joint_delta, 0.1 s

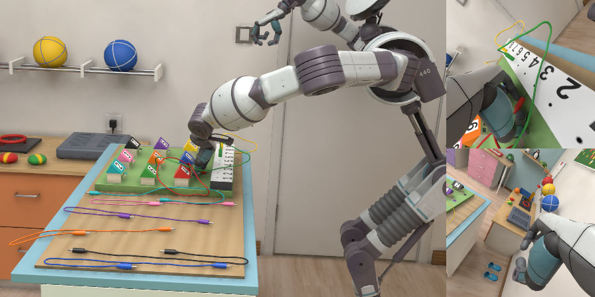R joints 151 95 -90 128 87 -85 34, 523 -457 401, -1 1 -100, 100 0 -1, 8, tips 24 38 133, 27 78 136, 8 54 93. L joints -47 122 51 101 133 -35 -89, 702 265 38, 26 -3 -97, 9 100 -1, 13, tips 24 -34 133, 26 -82 136, 9 -54 93. Torso joints 402. Base. Camera 457 2134 688, 8 -96 -28, -99 -10 5

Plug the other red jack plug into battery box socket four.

R500500500500500500500499t500501499i500500500m500500499 L497501501499501501498501t500500500i500500500m500500500 B500500500
